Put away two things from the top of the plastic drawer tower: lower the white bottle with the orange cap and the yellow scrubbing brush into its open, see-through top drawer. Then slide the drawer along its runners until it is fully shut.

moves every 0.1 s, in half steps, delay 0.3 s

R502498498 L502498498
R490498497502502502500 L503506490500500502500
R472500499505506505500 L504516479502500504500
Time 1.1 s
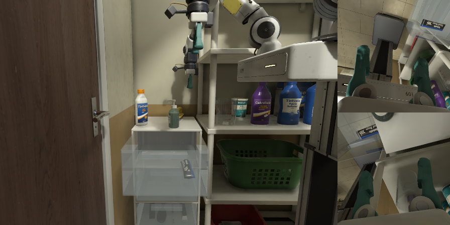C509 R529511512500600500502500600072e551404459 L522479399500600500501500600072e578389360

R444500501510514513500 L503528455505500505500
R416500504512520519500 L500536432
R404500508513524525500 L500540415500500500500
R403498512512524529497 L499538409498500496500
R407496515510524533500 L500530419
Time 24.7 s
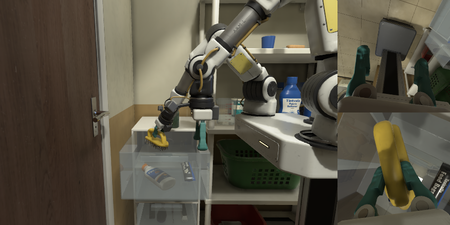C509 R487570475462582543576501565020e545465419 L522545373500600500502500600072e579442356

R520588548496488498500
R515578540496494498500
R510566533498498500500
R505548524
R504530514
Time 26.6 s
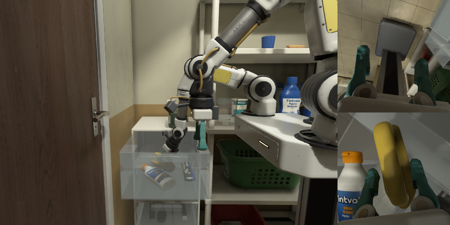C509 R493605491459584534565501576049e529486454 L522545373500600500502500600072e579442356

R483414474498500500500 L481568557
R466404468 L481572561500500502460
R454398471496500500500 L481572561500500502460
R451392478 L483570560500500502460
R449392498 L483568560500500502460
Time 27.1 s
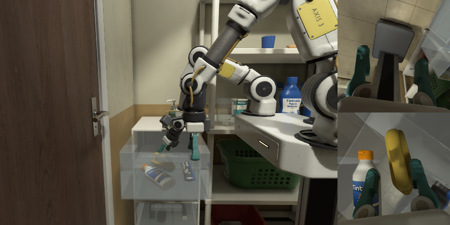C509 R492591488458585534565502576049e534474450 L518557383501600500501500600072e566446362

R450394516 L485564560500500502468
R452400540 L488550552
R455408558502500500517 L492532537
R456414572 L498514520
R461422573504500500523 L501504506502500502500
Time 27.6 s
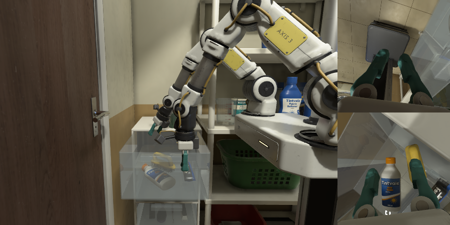C509 R480565485458585532565504576049e544460442 L513575398501600499501501600003e551459376

R469438558
R479456541
R490476519502500502500
hold
hold
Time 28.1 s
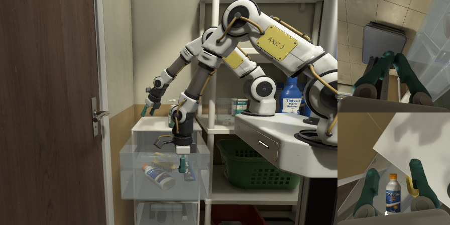C509 R469545502459585533565502576049e547458449 L512580404500600499501501600000e549463379

R502498498
hold
hold
hold
hold
hold
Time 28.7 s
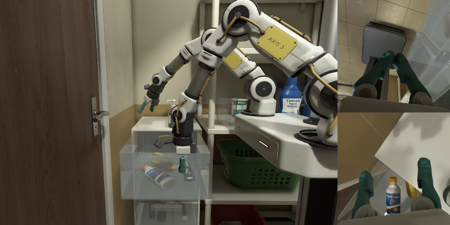C509 R468542504458584534565502576072e547459450 L512580403500600499501501600000e549463379

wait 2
L501498510
L503498522
L503498538
L502498548
L503498554502500500500
L503498558504500502500
L502498568508500501500
L503498578514502500500
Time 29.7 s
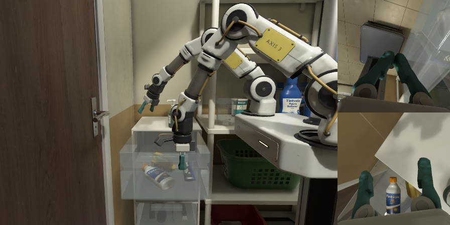C509 R468542504458584534565502576072e547459450 L512579410500600499501501600000e549464383

L504498586518500500500
L503498590522500499500
L503498592522500499500
L503498592522500501500
L503498594522500501500
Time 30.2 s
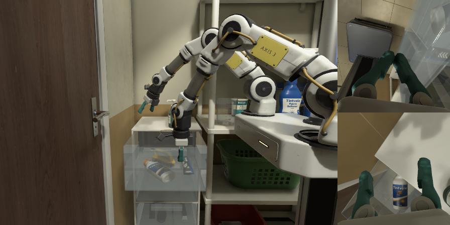C509 R468542504458584534565502576072e547459450 L512580429500600508501492600000e549469388

L503498592522500501500
L503496588522500499500
L502496586520500500500
L502496584520500502500
L504496580518500502500
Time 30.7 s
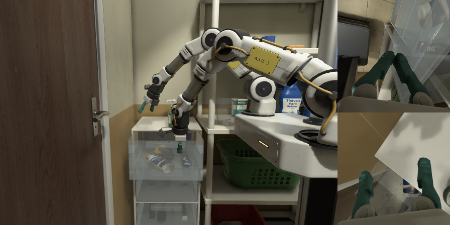C509 R468542504458584534565502576072e547459450 L513580453500597526501474597000e547476393

L503496570516500500500
L502496564514500500500
L503498554512500501500
L502498546
L503498540504500502500
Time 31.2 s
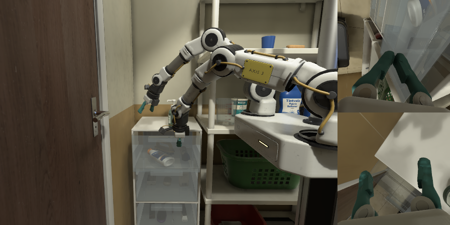C509 R468542504458584534565502576072e547459450 L513579474501592540501460592000e546486398

L502496536504500502500
L503496528
L502498518
R503496496 L501498508
hold
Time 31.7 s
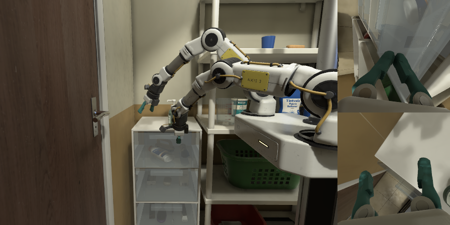C509 R468542504458584534565502576072e547459450 L513579486501589546502454589000e548495403

hold
R502498498 L502498498
hold
L503498492
L501498478
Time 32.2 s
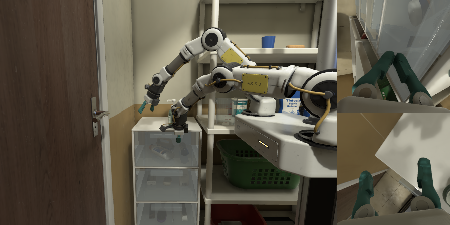C509 R468542504458584534565502576072e547458450 L513579489500589546502454589000e549498404

L501492458502500500519
L500484437
L501472423500500500540
L502462421498500500540
L501460429498500500540
L502468447500500498540
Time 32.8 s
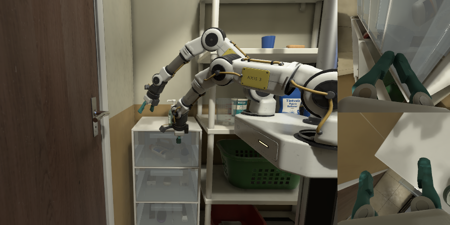C509 R468542504458584534565502576072e547459450 L513578482500588547502453588000e546490400

L500480468500500498532
L500492484
hold
L504498498
hold
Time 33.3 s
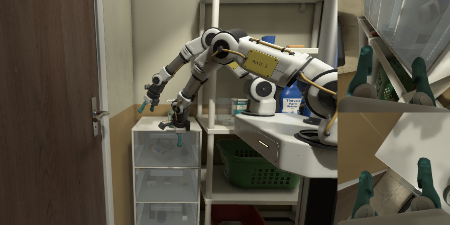C509 R468542504458584534565502576072e547459450 L513570467500588547501453588072e544476389

hold
hold
hold
hold
hold
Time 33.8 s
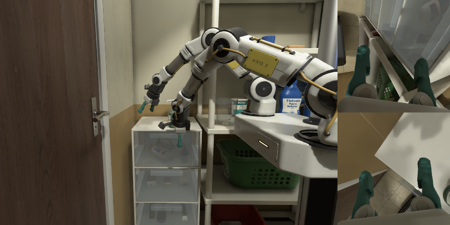C509 R468542504458584534565502576072e547459450 L513570466500588547501453588072e544476389

hold
hold
hold
hold
hold
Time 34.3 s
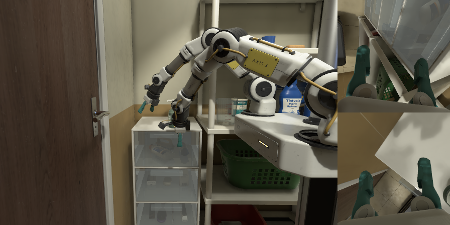C509 R468542504458584534565502576072e547459450 L513570467501588547501453588072e544476389

done
